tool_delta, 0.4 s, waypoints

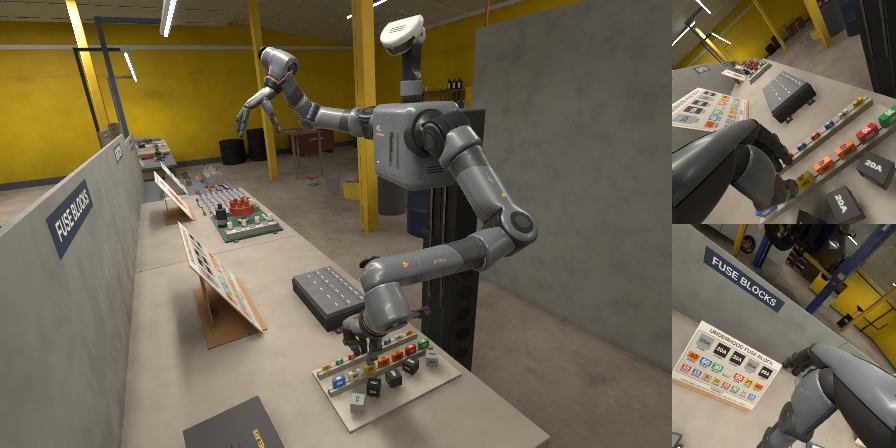R -252 79 1164, 0 100 0, -96 0 -28, 96, tips 17 -13 122, 29 106 123, 6 107 125, -18 107 121. L 32 547 648, -4 100 4, 46 5 -89, 20, tips 17 -29 123, 25 -65 125, 6 -65 124, -13 -40 67. Base. Camera 626, -2 33 94, 100 6 0

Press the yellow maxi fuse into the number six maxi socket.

R500500500 L511504521499501499501t500500500i500500500m500500500r500500500
